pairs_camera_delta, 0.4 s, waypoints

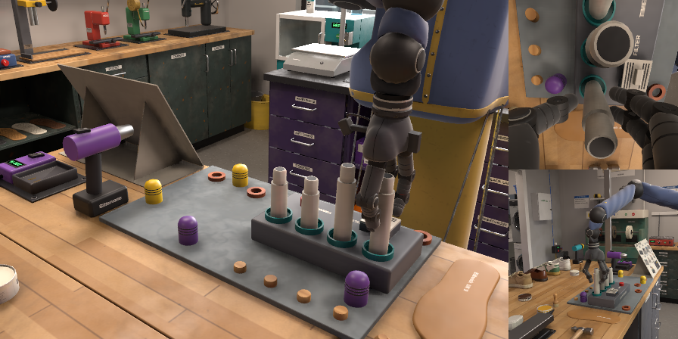R 218 71 851, 2 90 43, 60 -36 71, 42, tips 0 -32 177, 15 31 178, -15 32 178. Base. Camera 1428, 0 -92 -39

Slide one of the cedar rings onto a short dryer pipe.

position x=+0 y=-50 z=-22 rotation rx=+0.1 ry=+0.0 rz=+0.0 thumb thumb_x=+0 thumb_y=+0 thumb_z=+0 index index_x=+0 index_y=+0 index_z=+0 middle middle_x=+0 middle_y=+0 middle_z=-1 | base forward=+0 left=+0 turn_left=+0.0
